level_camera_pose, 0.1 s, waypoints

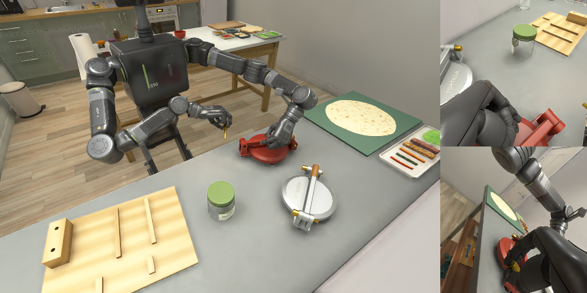R 12 540 716, 47 88 -3, 86 -45 26, 8, tips 16 34 124, 24 52 125, 6 62 125, -10 43 56, -22 42 51. L 165 543 609, -53 80 27, 18 -21 96, 0, tips 21 -44 80, 17 -48 124, 6 -44 74, -10 -40 66, -22 -38 60. Base. Camera 1593, -1 68 73, 100 1 0
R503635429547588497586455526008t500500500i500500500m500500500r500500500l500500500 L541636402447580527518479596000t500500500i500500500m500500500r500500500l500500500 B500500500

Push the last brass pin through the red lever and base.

R514639437540591489585467540000t500512496i499497499m500492497l501498501 L541636402446580526518480596000t501499501
